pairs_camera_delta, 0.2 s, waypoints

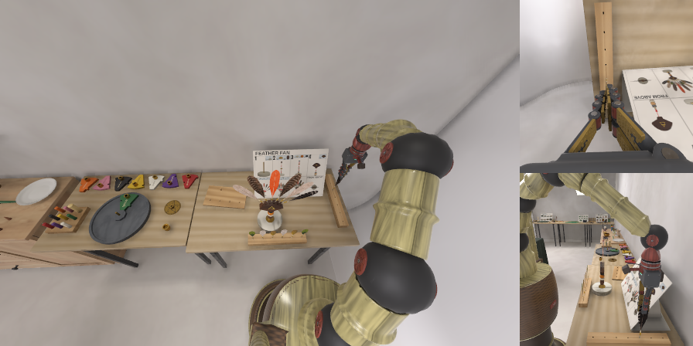R 450 8 944, 0 61 79, -100 2 -1, 0. Base. Camera 939, 0 -61 -79

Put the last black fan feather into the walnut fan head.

position x=+0 y=-18 z=-24 rotation rx=+0.4 ry=+0.2 rz=+0.1 grip=-1 | base forward=+0 left=+1 turn_left=+0.0
